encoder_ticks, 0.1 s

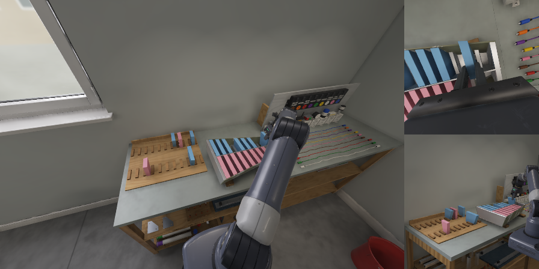R joints 47 63 39 12 68 -52, 550 -464 159, 27 0 -96, 1 -100 0, 18. Torso joints 576. Base. Camera 23 130 760, 73 -20 -65, -26 -97 0
2584,2761,2497,2187,2819,1462,18,576,0,0,2048

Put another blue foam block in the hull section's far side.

2586,2778,2524,2192,2775,1450,16,576,0,0,2048
